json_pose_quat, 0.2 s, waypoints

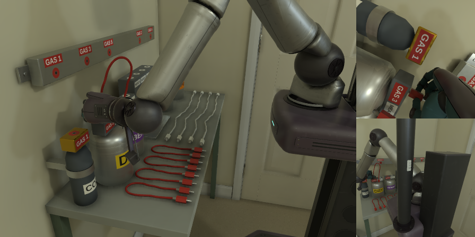R 608 161 226, 35 -90 -26, 94 35 2, 1, tips 16 38 104, 18 61 108, 6 46 62, -10 43 56, -22 42 51. Base. Camera 239 761 508, 23 -88 -41, -97 -26 0
{"arm": {"position": [0.608, 0.161, 0.226], "rotation": [0.506, 0.456, 0.649, -0.340], "gripper": 0.001, "thumb": [0.016, 0.038, 0.104], "index": [0.018, 0.061, 0.108], "middle": [0.006, 0.046, 0.062], "ring": [-0.010, 0.043, 0.056], "little": [-0.022, 0.042, 0.051]}, "base": [0.000, 0.000, 0.000]}

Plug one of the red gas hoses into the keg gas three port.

{"arm": {"position": [0.605, 0.161, 0.213], "rotation": [0.502, 0.449, 0.653, -0.345], "gripper": 0.000, "thumb": [0.022, 0.061, 0.087], "index": [0.024, 0.032, 0.088], "middle": [0.006, 0.046, 0.063]}}
